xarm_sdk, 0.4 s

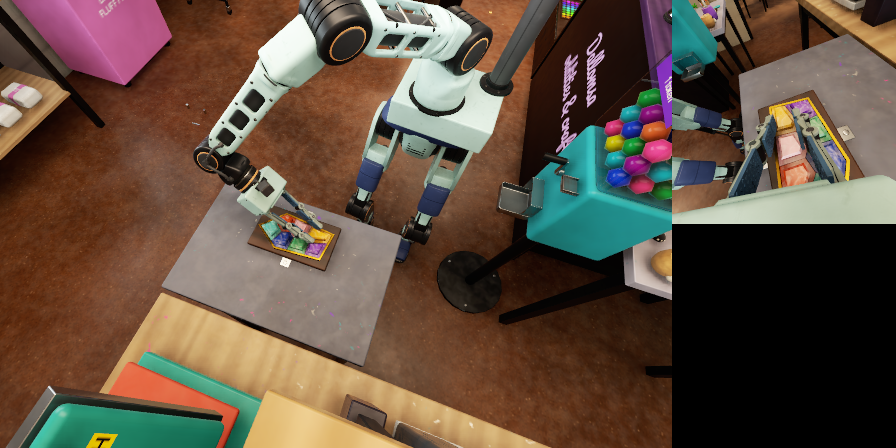R 481 -157 44, 2 78 -63, 100 -2 0, 30. Base. Camera 757 26 745, -41 -17 -90, -42 91 2
arm.set_servo_cartesian([480.7, -157.1, 44.4, -179.6, -51.1, 88.3])
arm.set_gripper_position(186)
base.move(0.0, 0.0, 0.0)

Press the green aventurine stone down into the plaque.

arm.set_servo_cartesian([480.7, -157.3, 43.5, -179.3, -51.0, 88.1])
arm.set_gripper_position(275)
base.move(-0.2, 0.0, 0.0)
